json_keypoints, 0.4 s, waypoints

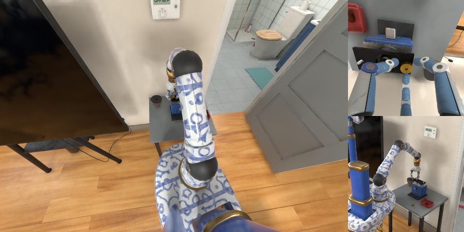R 576 -72 842, 0 0 -100, 58 81 0, 38, tips 0 -27 146, 24 13 146, -24 13 147. Base. Camera 7 127 1477, 53 -19 -83, -34 -94 0
{"arm": {"points": [575.7, -72.3, 962.5, 558.6, -95.7, 842.4, 592.6, -48.5, 842.5], "thumb": [0.0, -26.8, 146.1], "index": [23.9, 13.2, 146.5], "middle": [-23.7, 13.3, 146.6]}, "base": [0.0, 0.0, 0.000]}

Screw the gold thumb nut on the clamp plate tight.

{"arm": {"points": [576.1, -71.3, 962.9, 583.9, -98.0, 842.9, 568.1, -45.2, 842.8], "thumb": [0.0, -24.8, 146.1], "index": [20.9, 12.2, 146.5], "middle": [-20.7, 12.3, 146.6]}, "base": [-0.1, 0.0, 0.000]}
